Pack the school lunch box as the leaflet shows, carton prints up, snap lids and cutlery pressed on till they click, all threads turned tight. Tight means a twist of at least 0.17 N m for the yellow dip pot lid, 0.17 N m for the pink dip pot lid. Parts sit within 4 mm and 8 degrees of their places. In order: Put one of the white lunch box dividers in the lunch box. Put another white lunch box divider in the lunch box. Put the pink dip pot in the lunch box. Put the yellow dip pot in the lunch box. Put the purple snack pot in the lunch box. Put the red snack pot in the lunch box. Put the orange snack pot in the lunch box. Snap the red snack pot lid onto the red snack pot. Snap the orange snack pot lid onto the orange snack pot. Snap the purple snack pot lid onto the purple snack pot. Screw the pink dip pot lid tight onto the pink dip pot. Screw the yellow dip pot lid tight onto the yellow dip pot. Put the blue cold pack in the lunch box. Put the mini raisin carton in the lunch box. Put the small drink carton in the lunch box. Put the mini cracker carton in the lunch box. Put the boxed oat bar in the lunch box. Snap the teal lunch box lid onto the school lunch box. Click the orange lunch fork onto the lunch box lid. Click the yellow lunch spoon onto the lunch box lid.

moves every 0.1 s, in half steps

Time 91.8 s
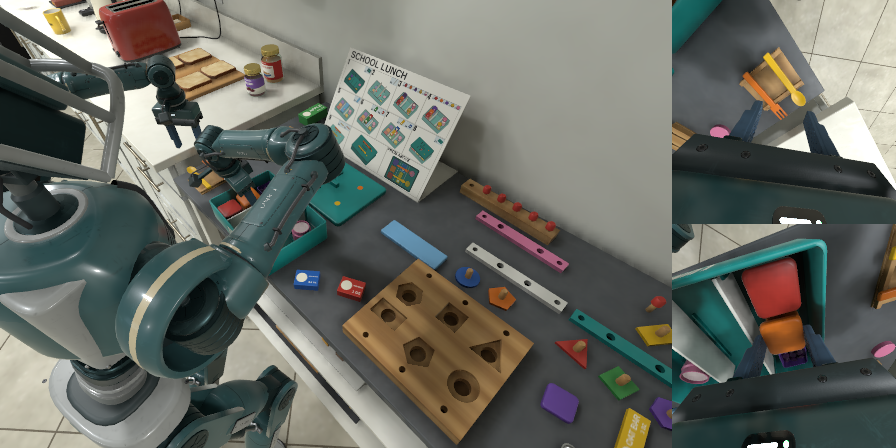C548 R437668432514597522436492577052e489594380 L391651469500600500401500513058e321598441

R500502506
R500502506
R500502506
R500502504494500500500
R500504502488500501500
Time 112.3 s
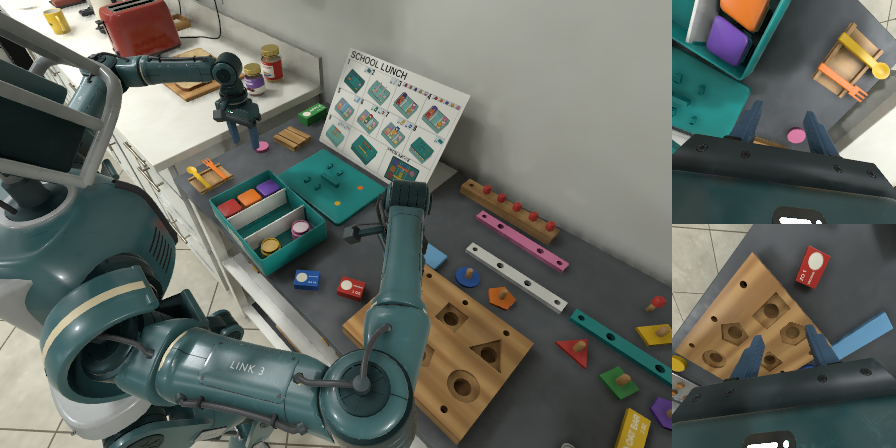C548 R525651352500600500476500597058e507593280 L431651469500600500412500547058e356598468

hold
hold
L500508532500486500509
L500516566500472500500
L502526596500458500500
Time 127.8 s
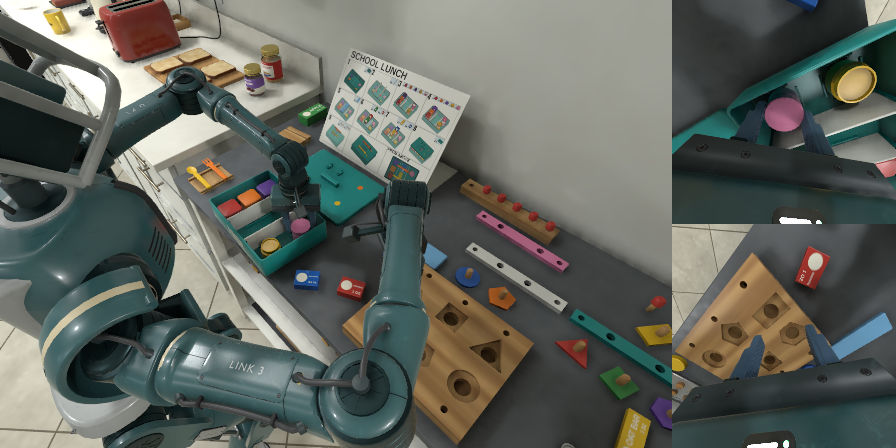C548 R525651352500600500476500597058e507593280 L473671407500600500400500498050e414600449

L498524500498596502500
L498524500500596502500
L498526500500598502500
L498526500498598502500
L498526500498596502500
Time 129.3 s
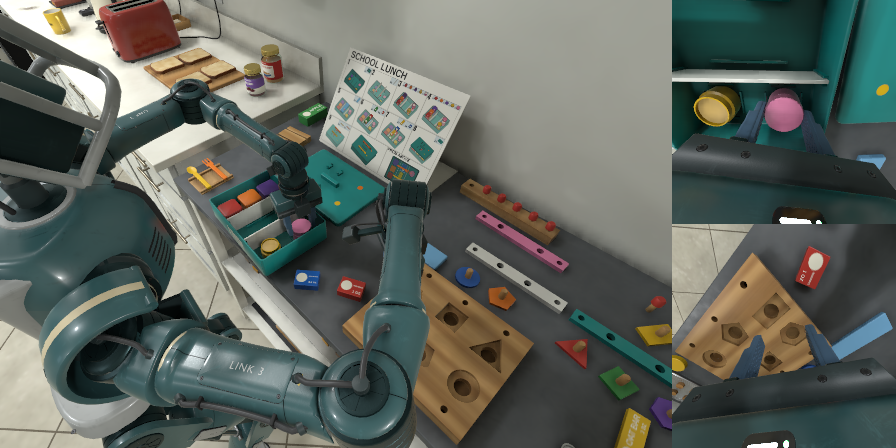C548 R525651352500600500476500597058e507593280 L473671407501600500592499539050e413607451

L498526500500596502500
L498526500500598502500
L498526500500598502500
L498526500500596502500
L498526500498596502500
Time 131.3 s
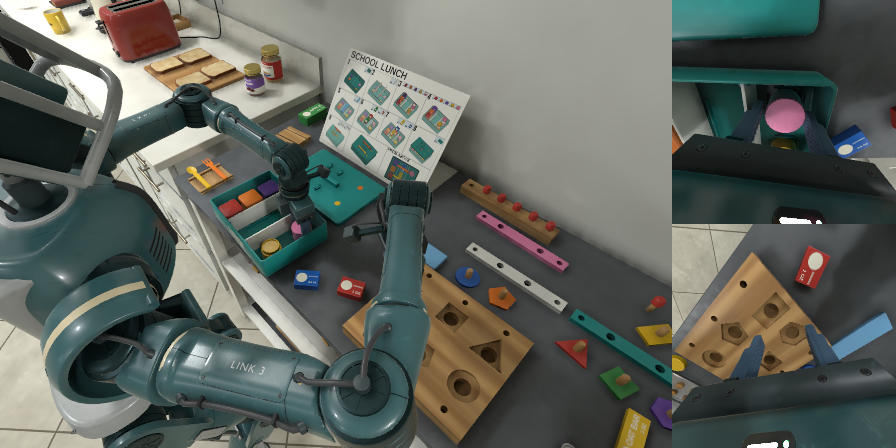C548 R525651352500600500476500597058e507593280 L473672407500600500547500412056e413610451

hold
hold
hold
R512506475500510500509 L500484500
R526512446500520500500 L500466500
R541518419500530500500 L500452500
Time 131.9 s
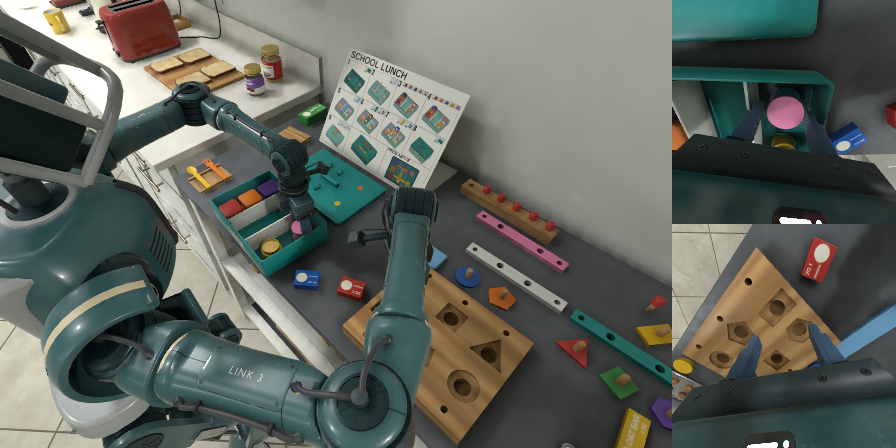C548 R528652347500600500483500599067e505595275 L473669407500600500547500412056e412608451

R550520404500536500500 L496450506
R555522396500540500500 L476460538e468472524
R557522392500542500500 L455476571
R553522394498540500500e471516450 L442484590500502500500
R555522394498540498500 L438486594
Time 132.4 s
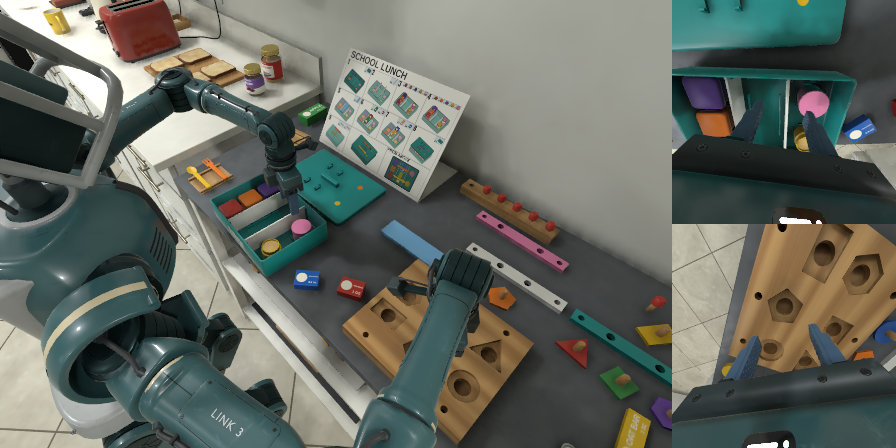C548 R542658320499600500519500598067e498601259 L465659420500600500547500412056e401603459

R557522394500540498500 L438486596
R555524392500540500500 L438484596498502502500
R555522394498540500500 L436484596
R553522396498540500500 L438484596e413492520
R552520400500538498500e493504492 L438484596
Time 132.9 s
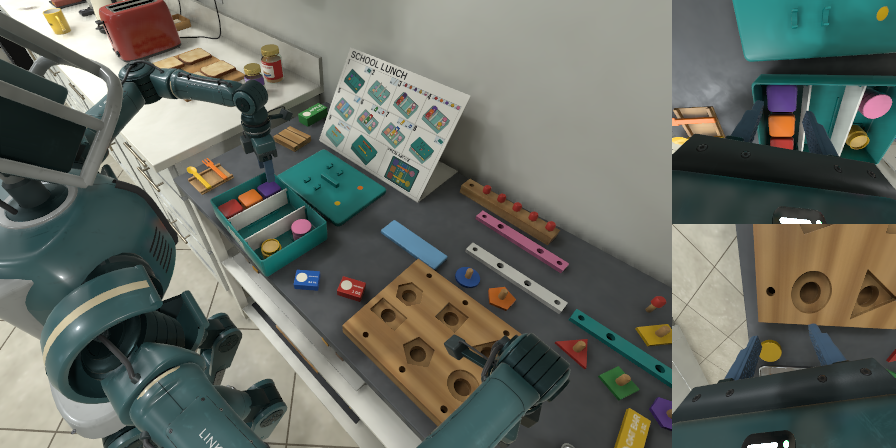C548 R556664291499600500554500584067e493605252 L447655446500600499546499411056e376602468

R546518411500534498500 L438484594500502500500
R534514434498526498500 L442486590
R521510460498516498500 L447490580
R511504483 L464490559
R504500494500502500500 L476494538502502502500
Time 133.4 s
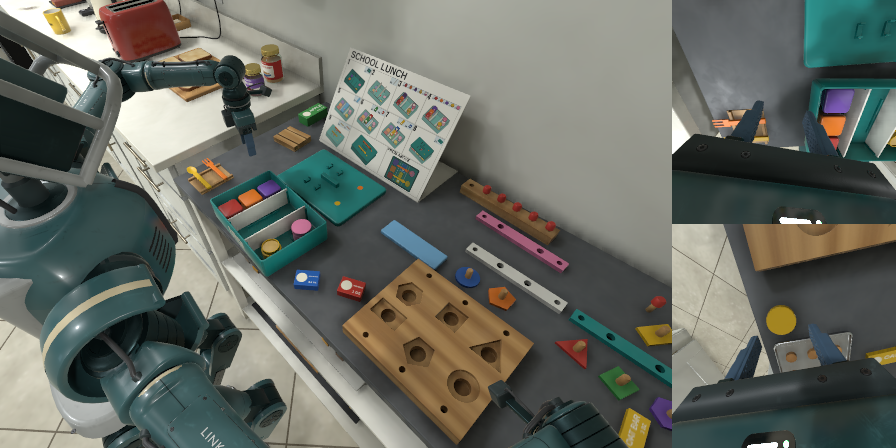C548 R564667276500600500570500571067e493605252 L433651467501600499545499411056e358602469

R502500500 L489498519
L496500506
hold
hold
R494512502
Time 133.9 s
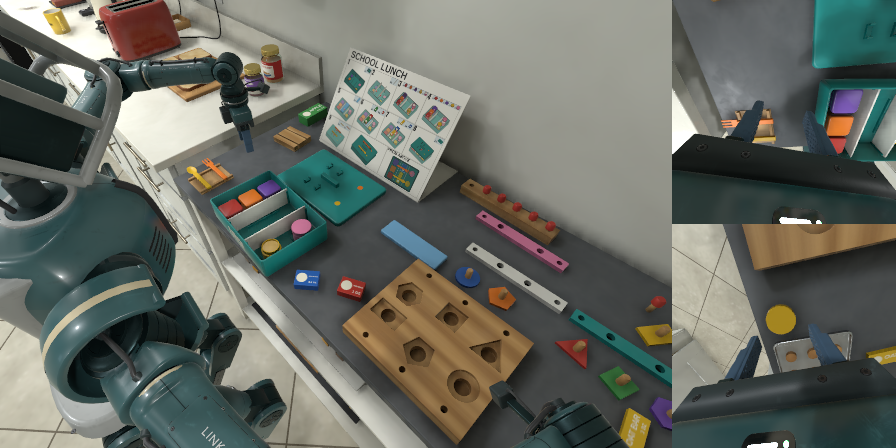C548 R564667276500600500570500571067e493605253 L431651470500600500544500410056e357602469

R490528505
R492544503
R496552502
R500548502
R500536500
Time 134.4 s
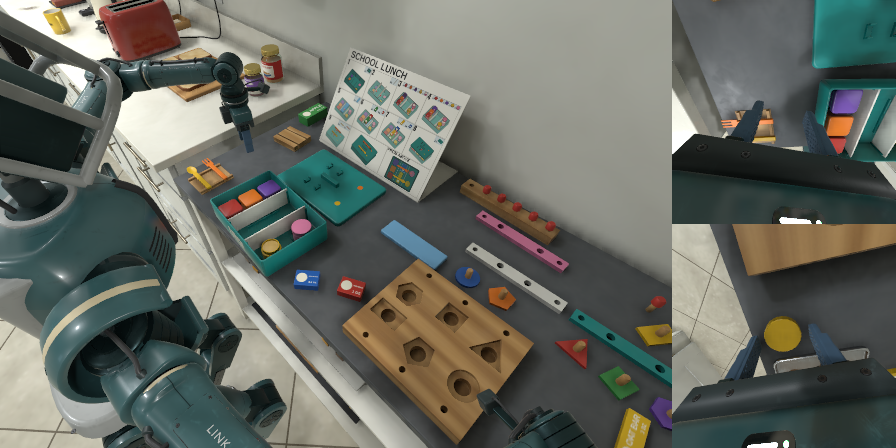C548 R563679276500600500570500571067e494607253 L432651470500600500544500410056e357602469

R500520500
R500506500
hold
hold
hold
R500500500500500500474
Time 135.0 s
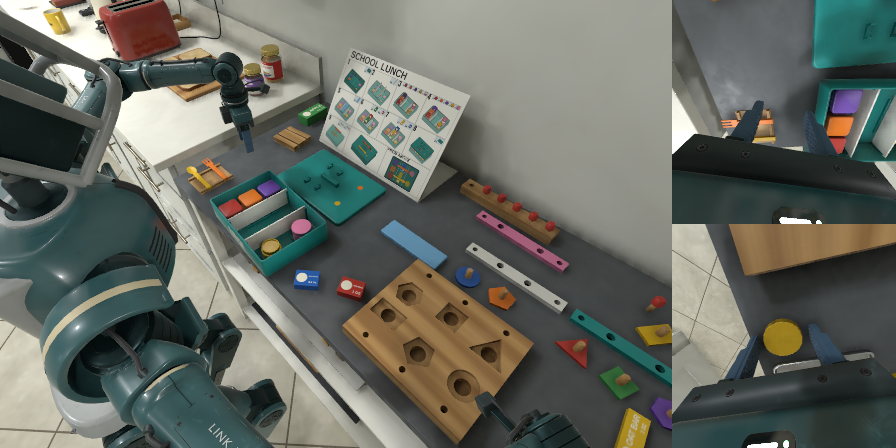C548 R563680276500600500570500571066e494607253 L432651470500600500544500410056e357602469

hold
hold
hold
hold
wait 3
R500480500
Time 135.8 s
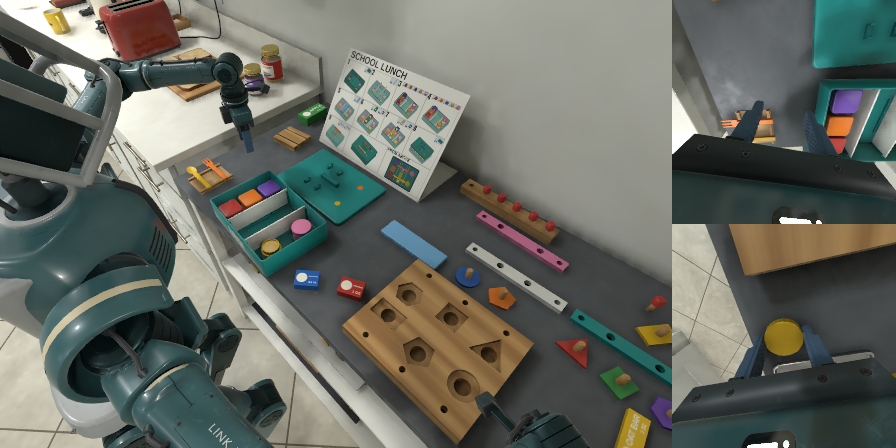C548 R563680276500600500570500571050e494607253 L432651470500600500544500410056e357602469

R500458500
R500440500
R496434504
R478428524500498500500
R457430547500492500500
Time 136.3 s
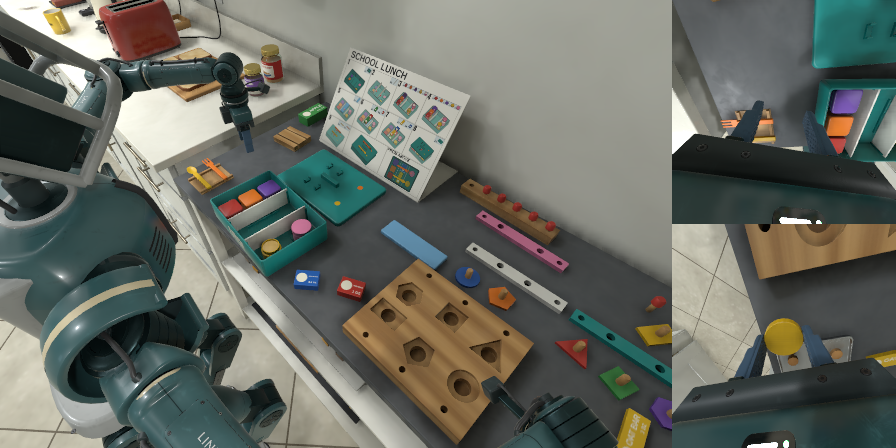C548 R561665278500600500570500571050e491606250 L432651470500600500544500410056e357602469

R435452570500470500500
R419480586500448502500
R414498592500442502500 L500500500
R412504594500444502500
R412506596500446502500
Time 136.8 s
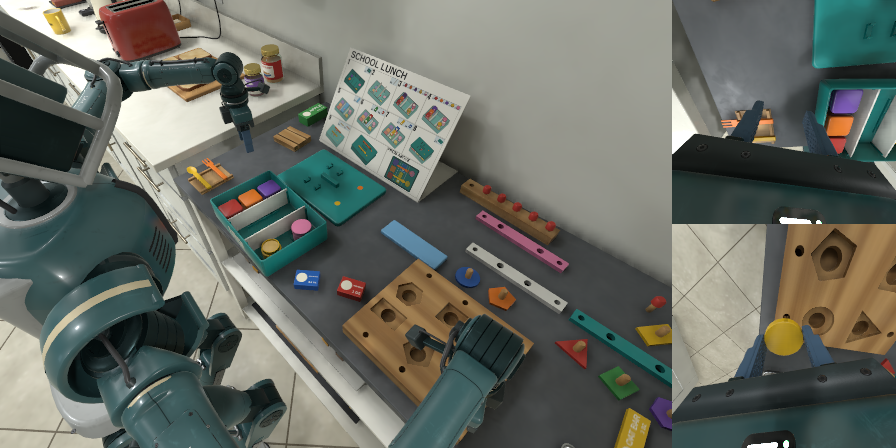C548 R541658300501600500536500593050e488607247 L431651470500600500544500410056e357602469

R412506596500446502500
R412506594500446502500e522484523 Le500500498
R412506594500446502500e528480534
R412504594502446502500e535478546
R412506594500446502500e540474553
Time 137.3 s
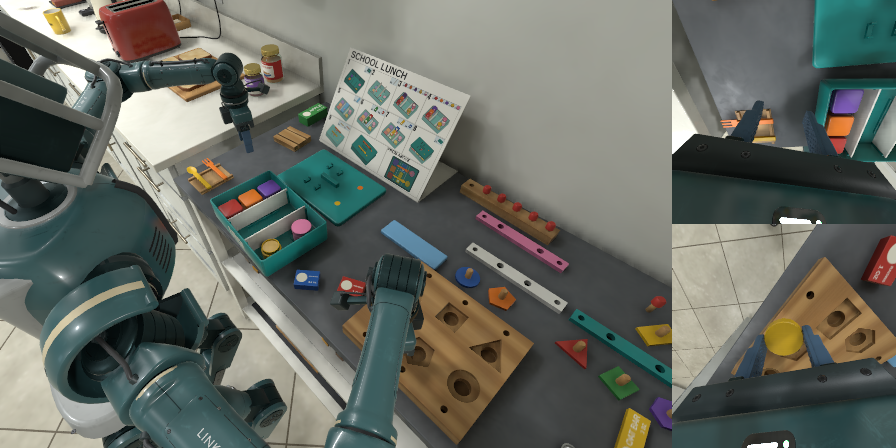C548 R518659325501600499487501599050e494603254 L431651470500600500544500410056e357603469

R412504594500446502500
R412504594500448502500
R412504594502446502500
R412506594502446502500
R412504594502446502500e534474616
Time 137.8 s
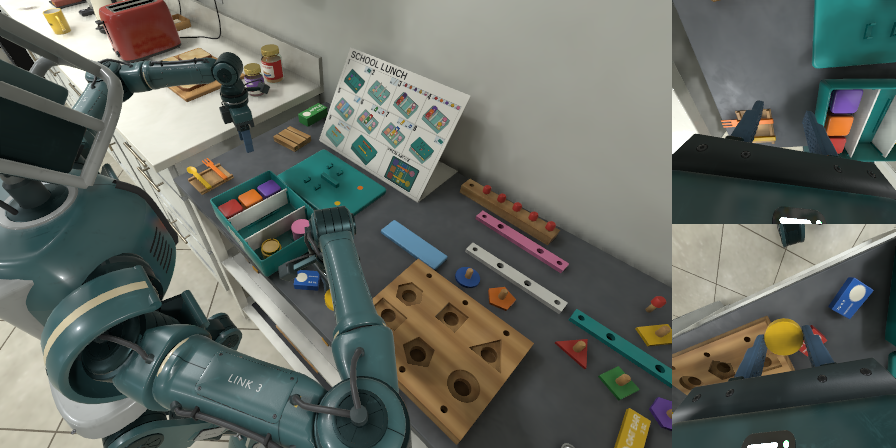C548 R494660350501600500441501580050e506596277 L431651470500600500544500410056e357603469

R412504594500448502500e526474625
R414504594500448502500e515482631
R412506594500446502500e503488636
R412504594502446502500e491496635
R416502592502448502500e480498628
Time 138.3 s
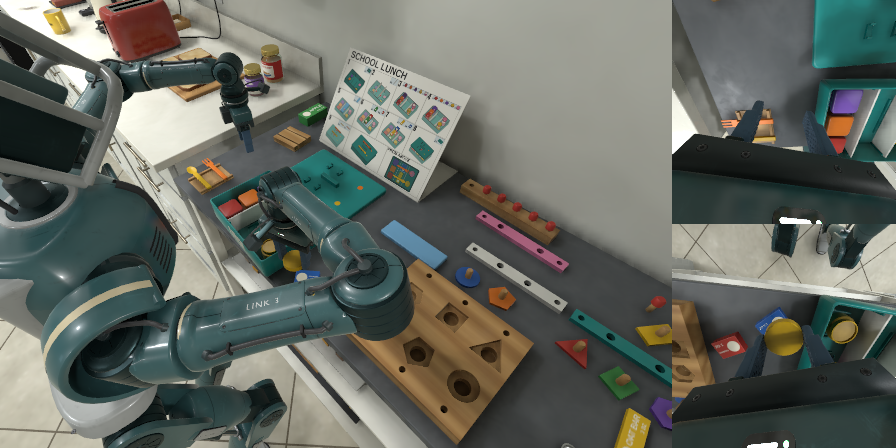C548 R471661375500600499409501542050e509591313 L431651470500600500544500410056e357603469

R423502583502454502500
R435504570502460500500
R453502549502472500500
R474500530502484500500
R489500515500492502500
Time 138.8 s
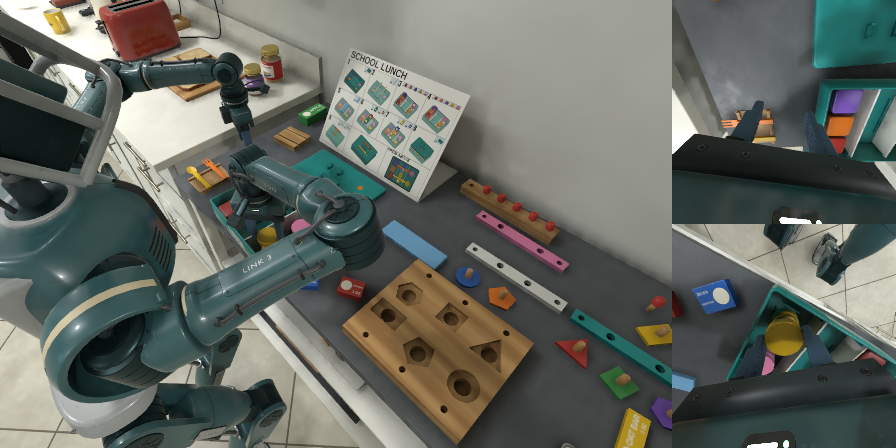C548 R456662391501600500401501512050e502592335 L431651470500600500544500410056e357603469

hold
R500500500500500500500
hold
hold
hold
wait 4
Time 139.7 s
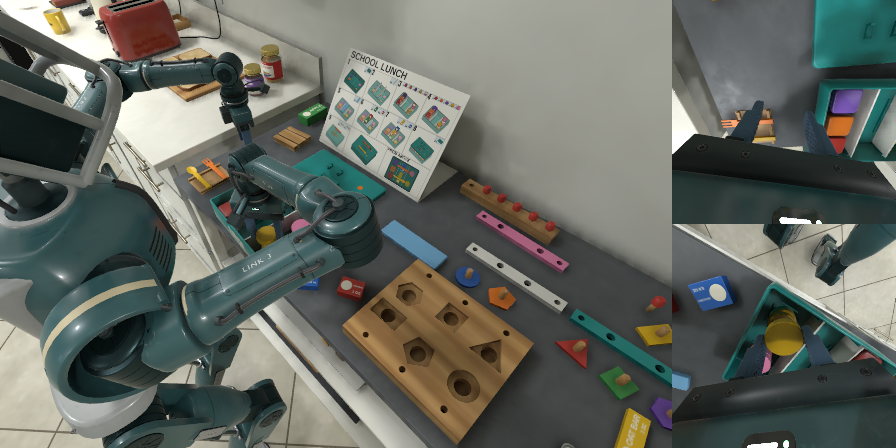C548 R456662392500600500401500510050e502592335 L431651470500600500544500410056e357603469

R504504498
R506512498
R504526498
R502534500
R500532500
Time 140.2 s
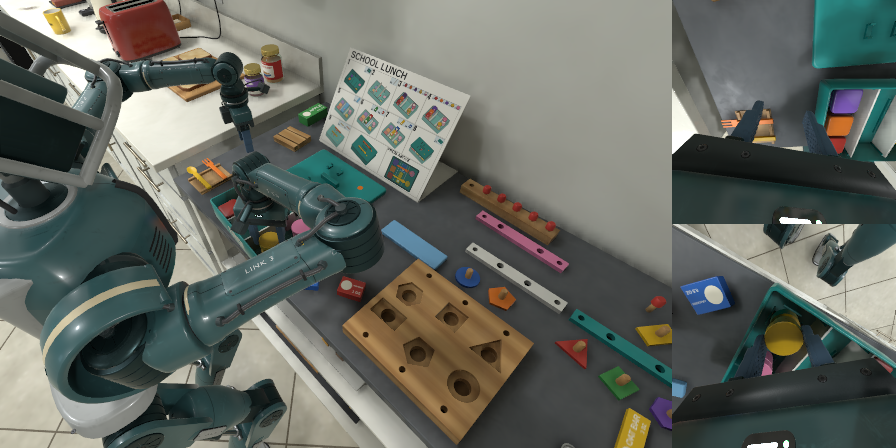C548 R457668391500600500401500510050e503595335 L431651470500600500544500410056e357603469

R500524500
R500518500
R500516500
R500512500
hold
hold
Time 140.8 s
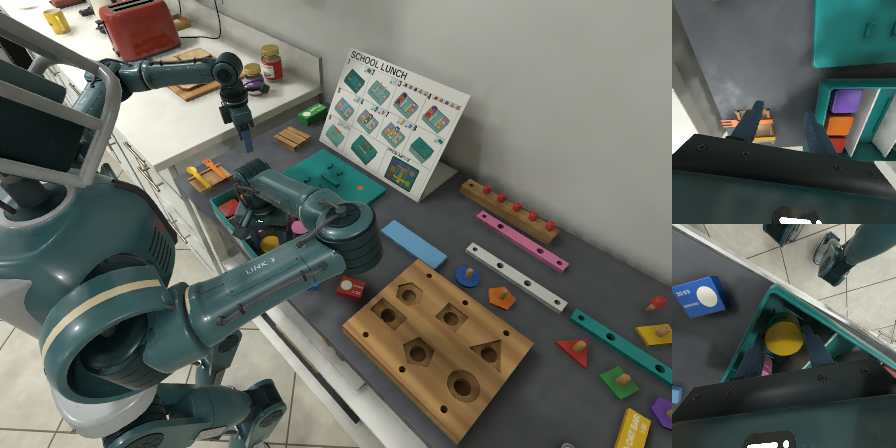C548 R456671391500600500401500510050e503597336 L431651470500600500544500410056e357603469

R500508500500548500500e498496502
R500508500500596500500e498494502
R500508500500614502500e498494500
R500508500498616502500
R500508500498618500500
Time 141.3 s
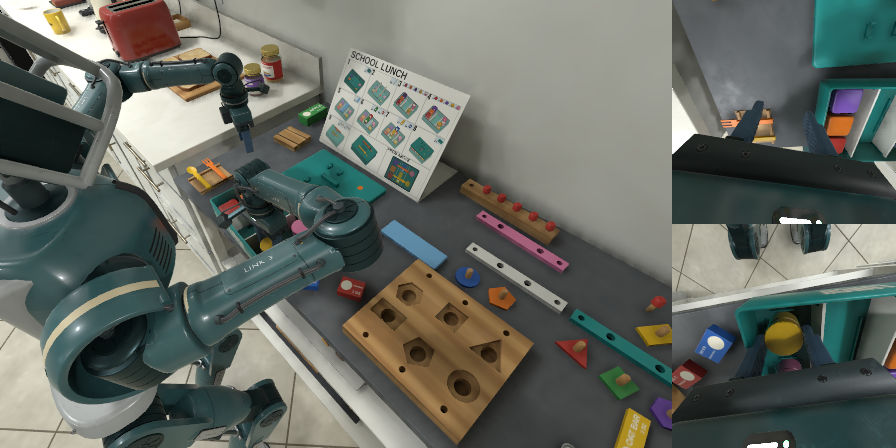C548 R456671392500600500427500569050e502595336 L431651470500600500544500410056e357603469

R500508500498618500500
R500508498500618502500
R500508498500618502500
R500508498498618502500e498494502
R500508498498618502500e496492504
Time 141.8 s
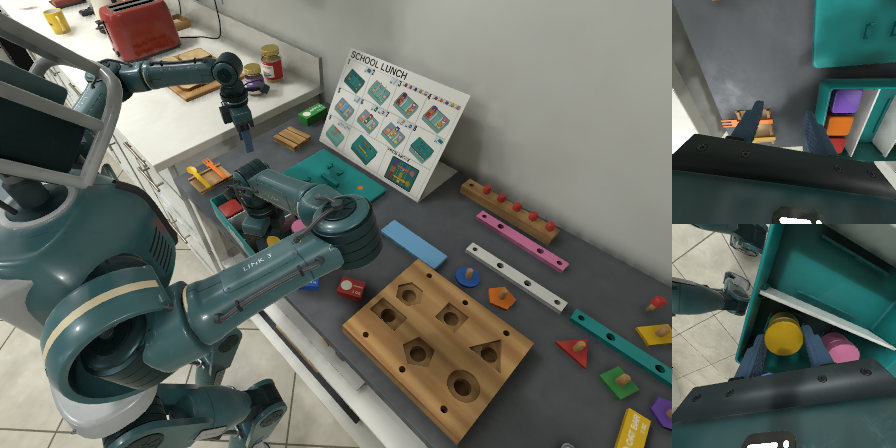C548 R456671392501600501537499593050e502594336 L431651470500600500544500410056e357603469

R500508498498618502500e498494502
R500508498498616502500e498498502
R500508498498616502500e498498502
R500508498498618502500e496492502
R500508498498618502500
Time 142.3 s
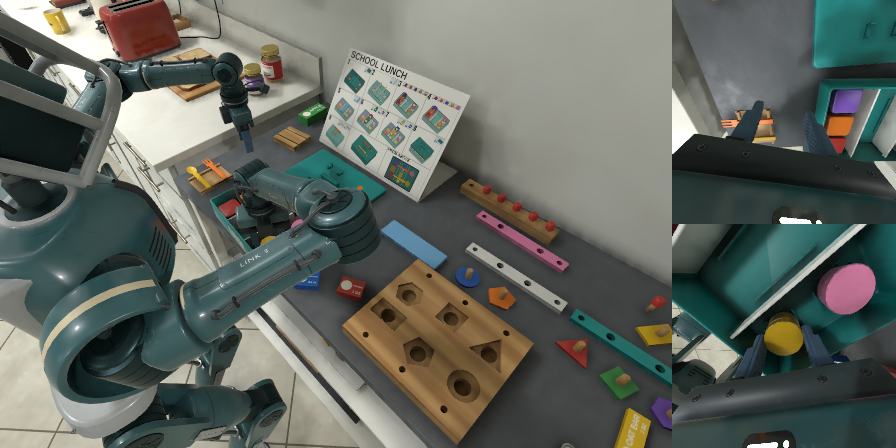C548 R456671392501600501599499512050e501591337 L431651470500600500544500410056e357603469

R500508498498618502500
R500510498498616502500
R500510498498618502500
R500510498498618502500
R500510498498618502500e494488504
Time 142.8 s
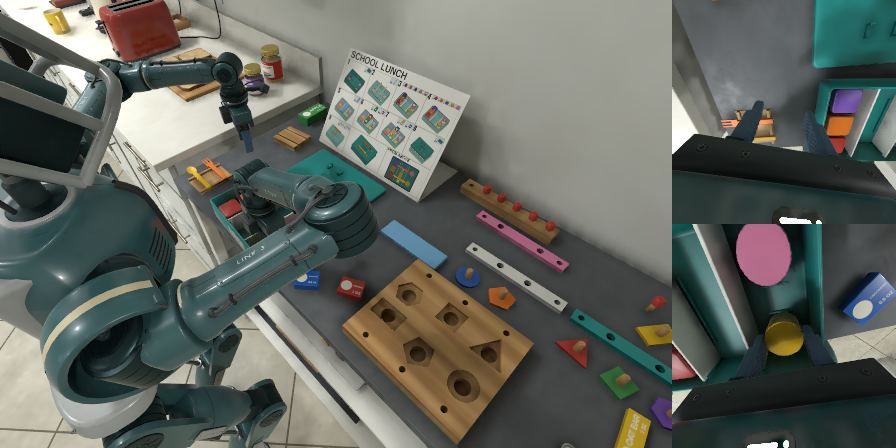C548 R457671392501600500557500418050e500589337 L431651470500600500544500410056e357603469

R500510498498618502500
R500510498498618500500
R500508498500618500500
R500508498500610502500
R500508498500570502500
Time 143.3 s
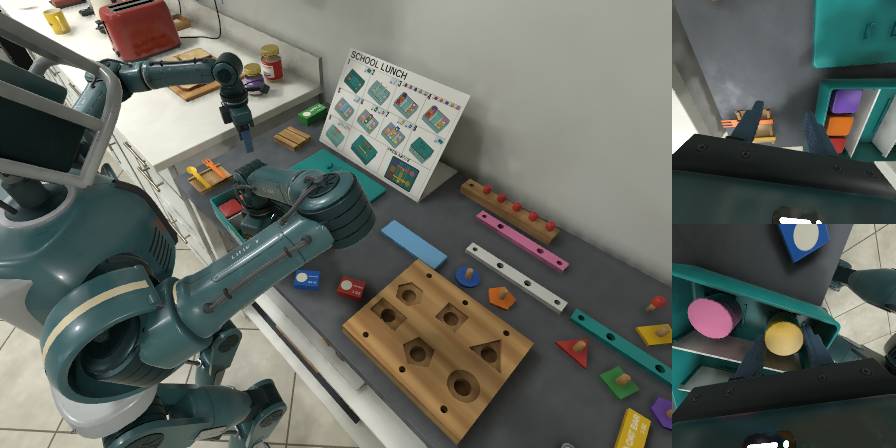C548 R456671392501600500465501406050e499585338 L431651470500600500544500410056e357603469

hold
hold
R500508498500502500500
hold
hold
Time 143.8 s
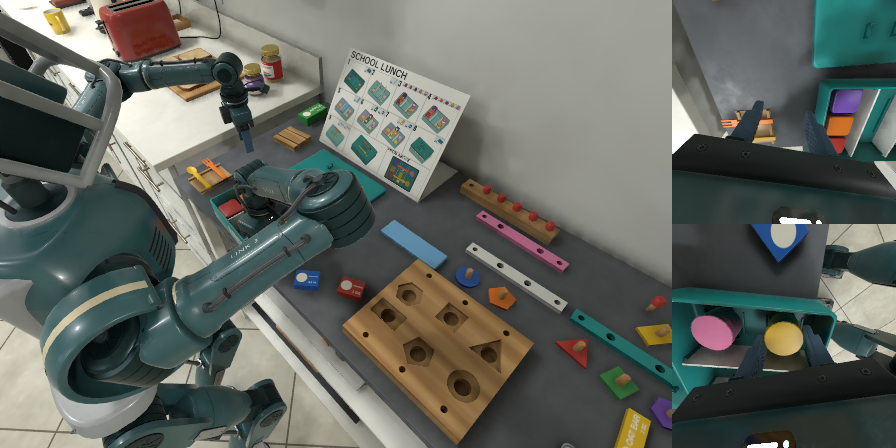C548 R456671392500600500447501416050e498585338 L431651470500600500544500410056e357603469

R500504498500500500510
R500500498500500500507
hold
hold
hold
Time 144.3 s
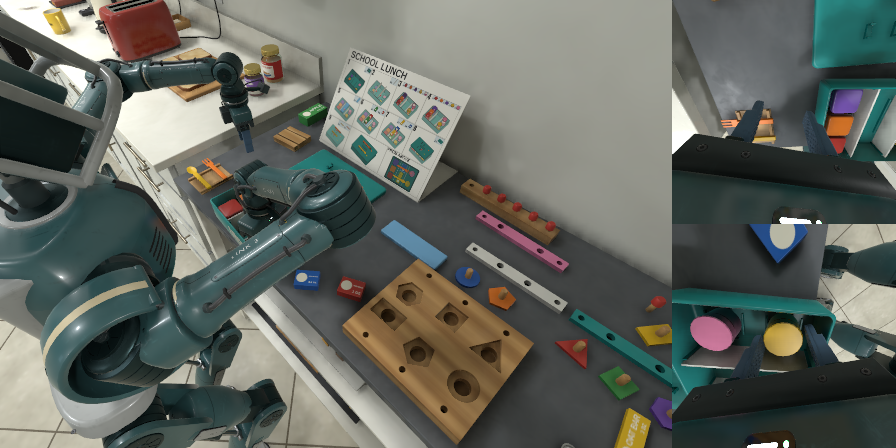C548 R456671391500600500446501416057e498585338 L431651470500600500544500410056e357603469

hold
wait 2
R500492500500492500500
R500482500500478500500
R500482500500444500500
R500486500500412500500
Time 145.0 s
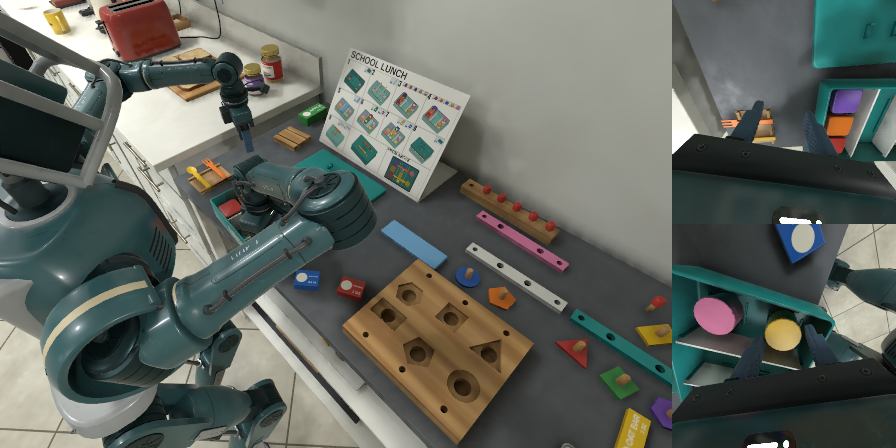C548 R456668391500600500473500404057e499584337 L431651470500600500544500410056e357603469

R502492502500398500500
R502498502500394500500e504512500
R500502500500392500500
R498500500502392500500
R500500500502392500500
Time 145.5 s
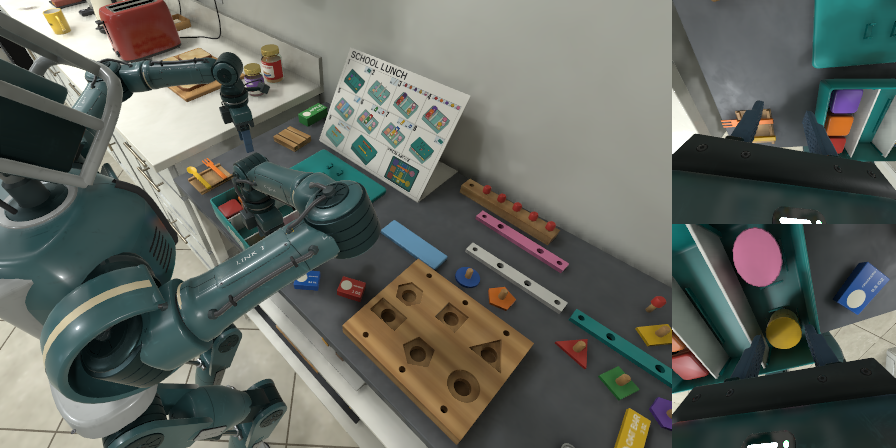C548 R456667392500600500566500425057e500588336 L431651470500600500544500410056e357603469

R500500500502392500500e504508498
R500500500500394500500
R500500500500394500500
R500502500502394500500
R500500500502394500500
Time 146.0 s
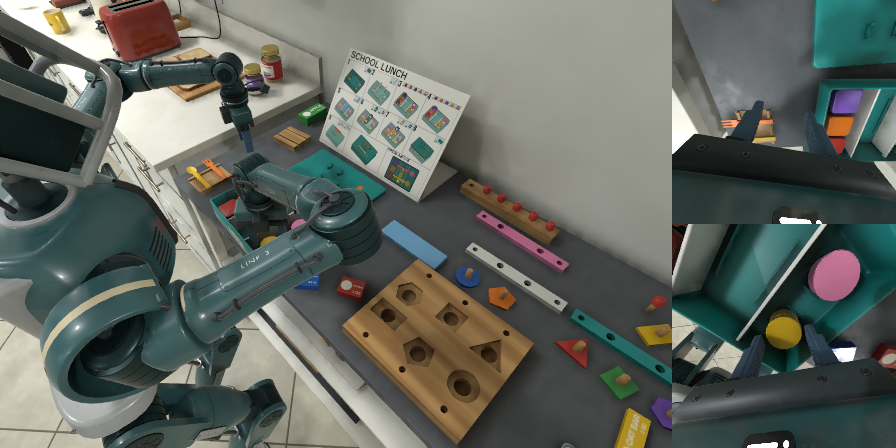C548 R456667392500600500600500504057e502591336 L431651470500600500544500410056e357603469

R500500500502394500500
R500500500500392500500e502504498
R500500500500392500500
R500500500502394500500
R500500500502394500500
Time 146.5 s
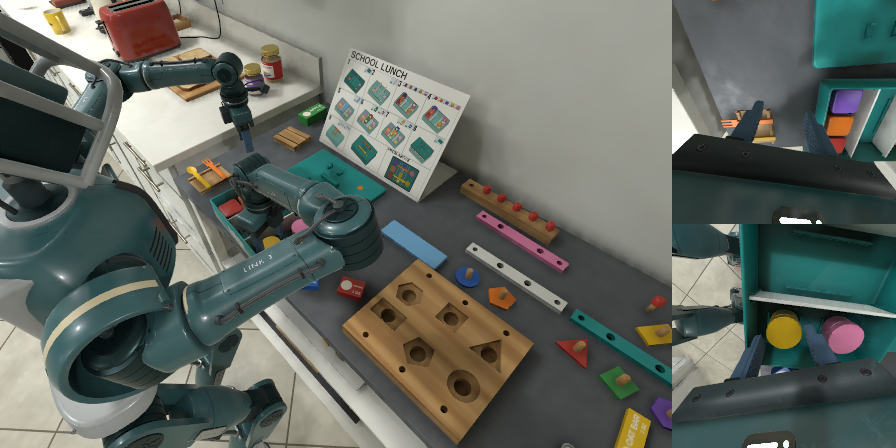C548 R457667392500600500543500590057e502594335 L431651470500600500544500410056e357603469

R500500500500394500500
R500500500500392500500e500504502
R500500500502392500500
R500500500502392500500
R500502500500394500500
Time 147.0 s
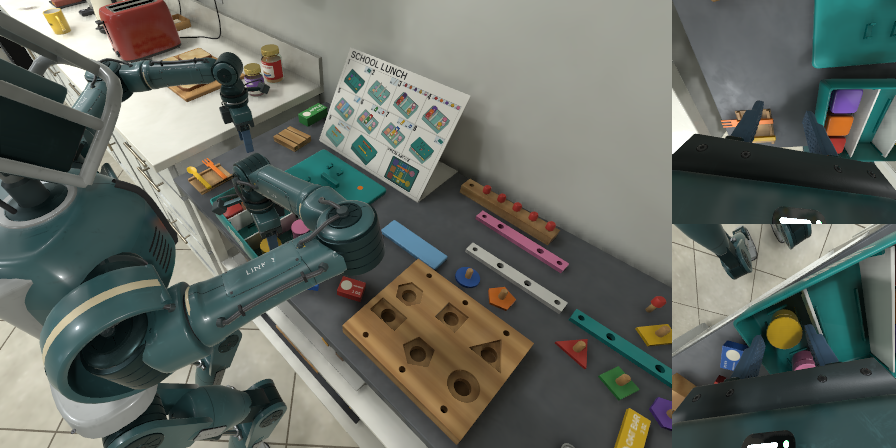C548 R456667392500600500447500585057e503596335 L431651470500600500544500410056e357603469

R500500500500394500500
R500500500502392500500e500504500
R500500500502394500500
R500500500502394498500
R500504500500392500500
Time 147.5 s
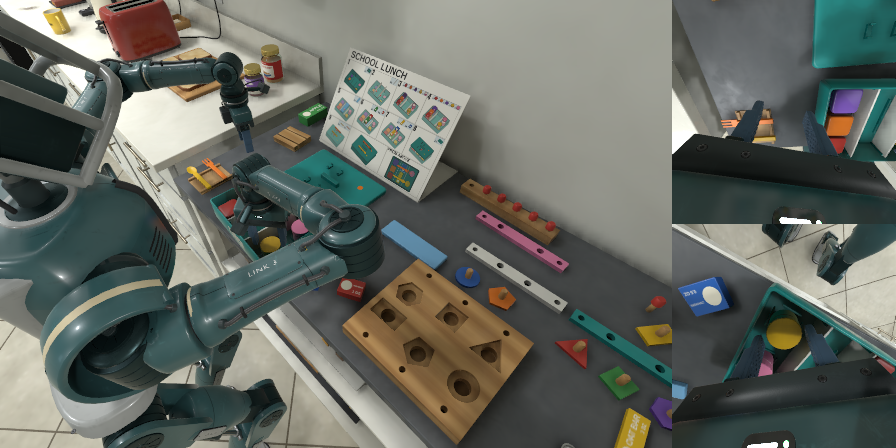C548 R456667392500600500400500502057e503598335 L431651470500600500544500410056e357603469

R500508500500398500500
R500516500500430500500e500506502
R500520500500464500500
R500512500500488500500
R500504500
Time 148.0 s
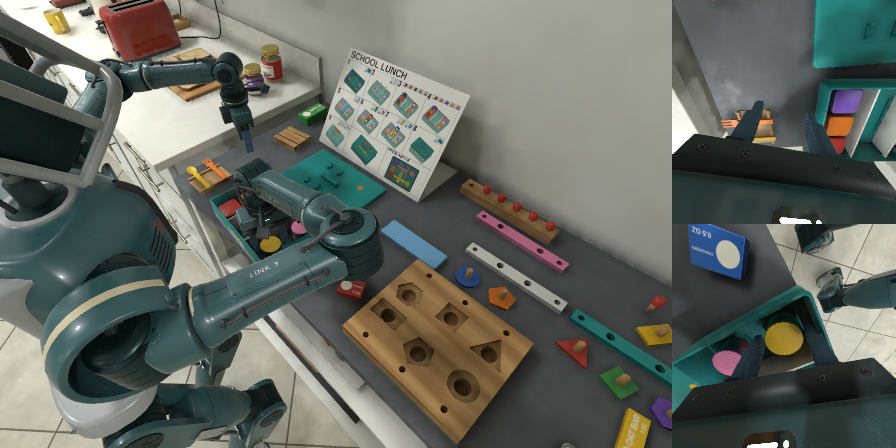C548 R456671392500600500409500458057e503600335 L431651470500600500544500410056e357603469

hold
hold
R500500500500500500484
hold
hold
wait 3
